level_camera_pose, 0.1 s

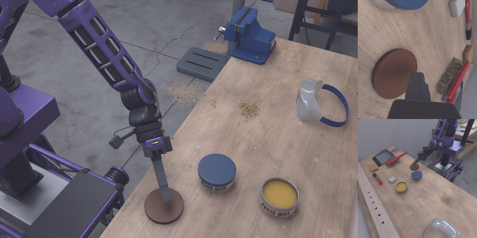R -29 696 437, 26 67 -69, 25 -74 -62, 0. Camera 746, 0 71 70, 100 0 0
R493674359526567431525426438000

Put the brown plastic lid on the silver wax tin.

R494678358
